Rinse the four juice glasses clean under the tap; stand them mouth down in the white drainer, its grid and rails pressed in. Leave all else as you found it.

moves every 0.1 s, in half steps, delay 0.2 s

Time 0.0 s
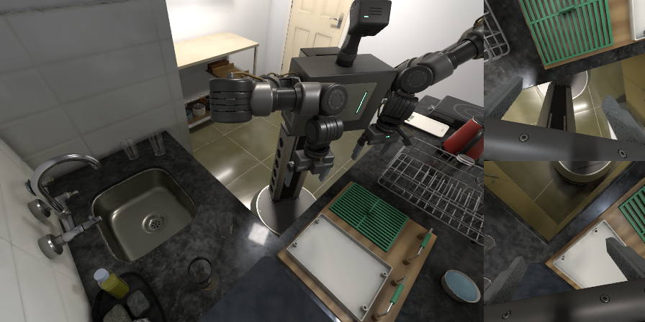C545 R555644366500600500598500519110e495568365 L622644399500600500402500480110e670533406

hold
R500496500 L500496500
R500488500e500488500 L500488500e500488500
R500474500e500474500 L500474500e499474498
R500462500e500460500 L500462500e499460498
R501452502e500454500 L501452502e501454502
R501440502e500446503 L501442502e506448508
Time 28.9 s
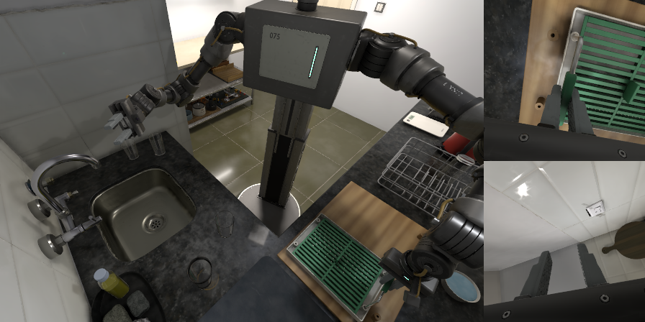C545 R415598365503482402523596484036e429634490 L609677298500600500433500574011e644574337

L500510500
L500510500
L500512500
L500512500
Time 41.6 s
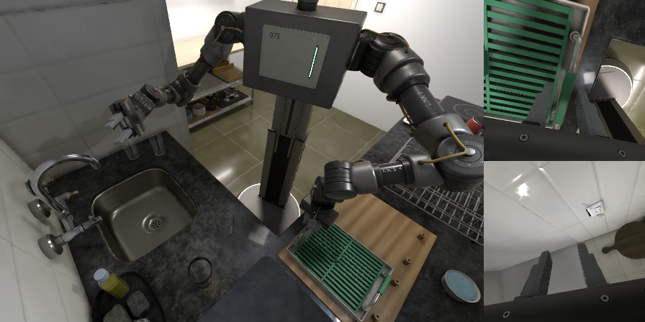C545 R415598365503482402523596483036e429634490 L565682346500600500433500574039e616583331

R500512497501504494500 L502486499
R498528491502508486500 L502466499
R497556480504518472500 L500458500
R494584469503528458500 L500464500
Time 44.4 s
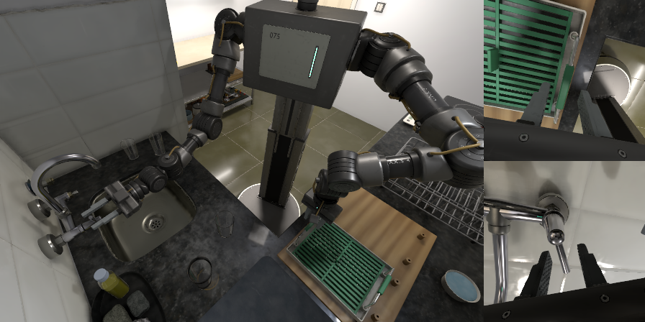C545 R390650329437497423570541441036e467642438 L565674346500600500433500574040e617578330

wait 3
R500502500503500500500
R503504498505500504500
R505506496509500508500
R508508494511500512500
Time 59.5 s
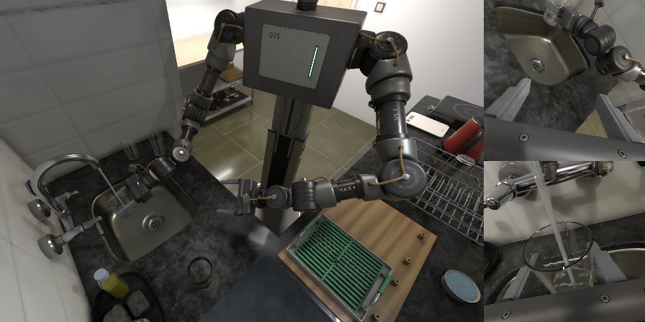C545 R388677358429529436433500574064e449645464 L484662363414541530509454588090e603610341

hold
hold
hold
hold
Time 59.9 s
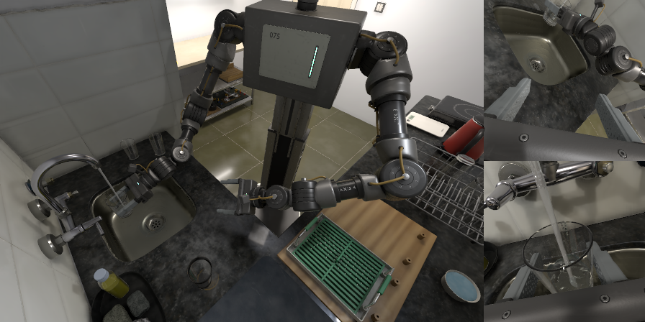C545 R388677358429529436433500574064e449645464 L484662363414541530509454588090e603610341

hold
hold
hold
hold
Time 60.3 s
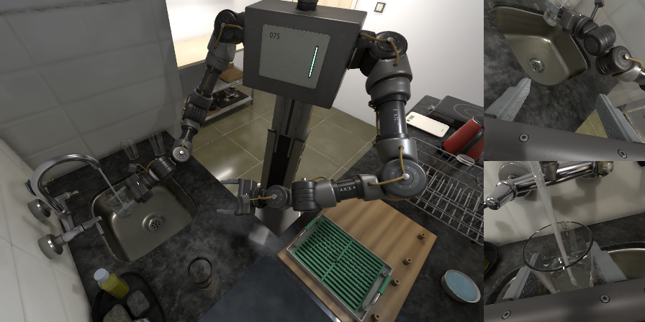C545 R388677358429529436433500574064e449645464 L484662363414541530509454588090e603610341

hold
hold
hold
hold
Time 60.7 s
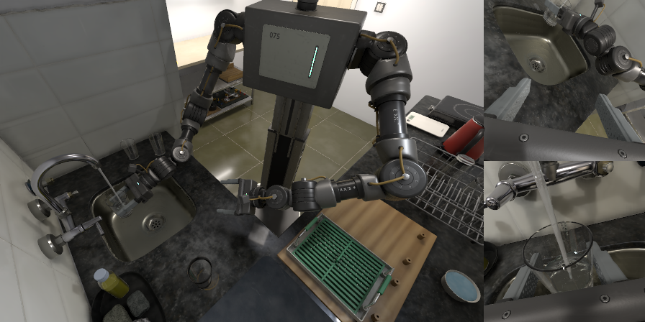C545 R388677358429529436433500574064e449645464 L484662363414541530509454588090e603610341

hold
hold
hold
hold
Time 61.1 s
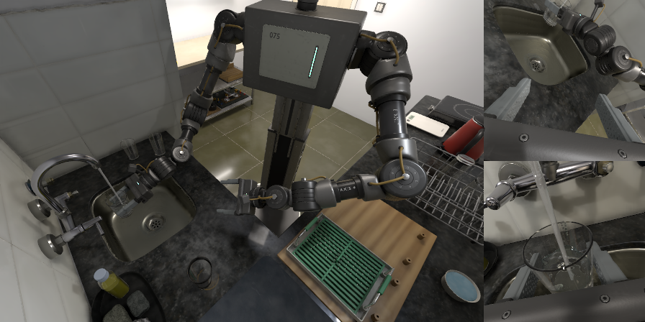C545 R388677358429529436433500574064e449645464 L484662363414541530509454588090e603610341

hold
hold
hold
hold
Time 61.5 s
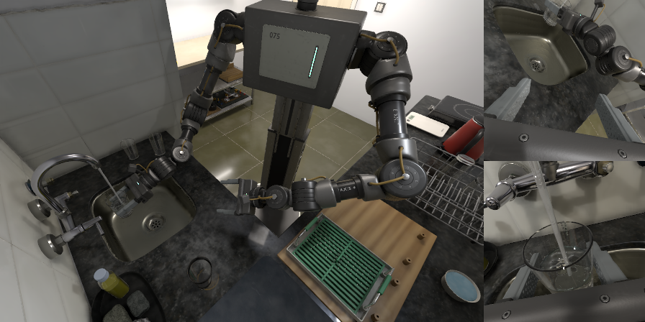C545 R388677358429529436433500574064e449645464 L484662363414541530509454588090e603610341

hold
hold
hold
hold
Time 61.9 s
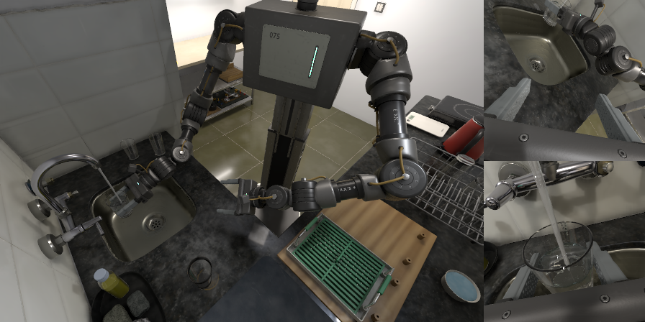C545 R388677358429529436433500574064e449645464 L484662363414541530509454588090e603610341

hold
hold
hold
hold
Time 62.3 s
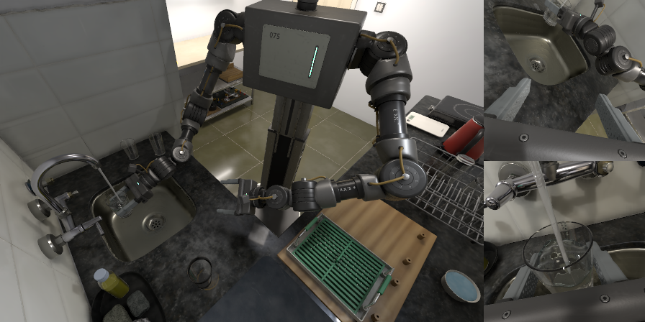C545 R388677358429529436433500574064e449645464 L484662363414541530509454588090e603610341

hold
hold
hold
hold
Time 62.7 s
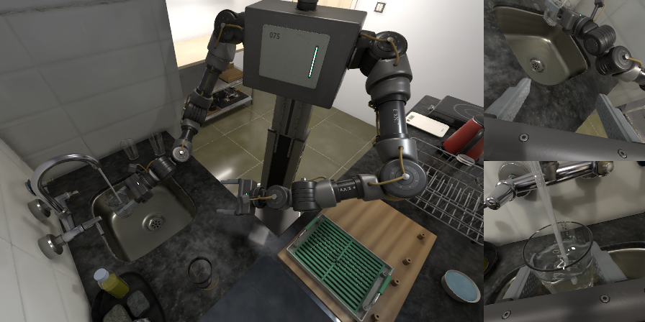C545 R388677358429529436433500574064e449645464 L484662363414541530509454588090e603610341

hold
hold
hold
hold
